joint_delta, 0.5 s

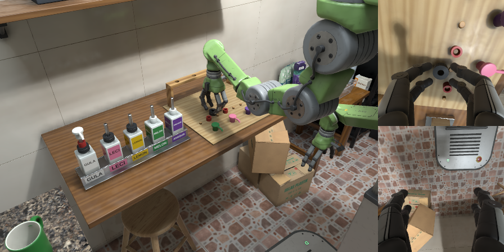R joints -3 -53 51 72 156 83 70, 251 -188 713, 0 0 -100, 0 100 0, 126, tips 18 -74 147, 18 74 147, -18 74 147, -18 -74 147. L joints -4 13 42 52 128 138 145, 578 161 950, -1 0 -100, -98 -22 1, 35, tips 19 25 147, 18 -25 146, -18 -25 146, -18 25 147. Torso joints 789. Base. Camera -244 773 1584, 70 -41 -58, -53 -85 -3

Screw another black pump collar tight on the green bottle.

L502502471512527464521500i500500500m500501500r500500500 B500500500
